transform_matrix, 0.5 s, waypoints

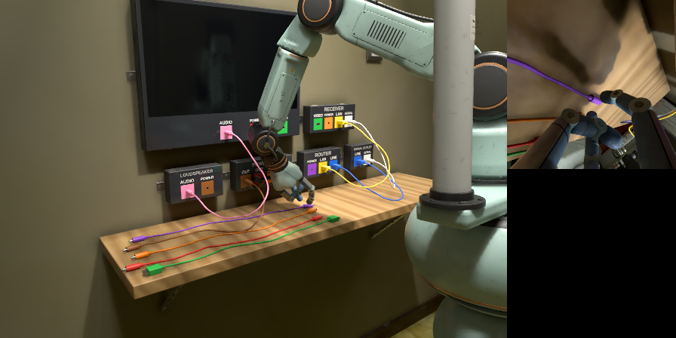R 462 42 825, 3 -58 -82, 5 -82 58, 33, tips 0 28 102, 20 11 147, -19 12 147. Base. Camera -368 763 1171, 81 -54 -22, -56 -83 -1
matrix: 0.999 0.046 0.027 0.462 0.053 -0.816 -0.575 0.042 -0.005 0.576 -0.818 0.825; gripper: 0.033; thumb: 0.000 0.028 0.102; index: 0.020 0.011 0.147; middle: -0.019 0.012 0.147
base: 0.000 0.000 0.000

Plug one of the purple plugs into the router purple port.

matrix: 0.998 0.051 0.031 0.462 0.060 -0.816 -0.575 0.042 -0.004 0.575 -0.818 0.806; thumb: 0.000 0.029 0.102; index: 0.020 0.012 0.147
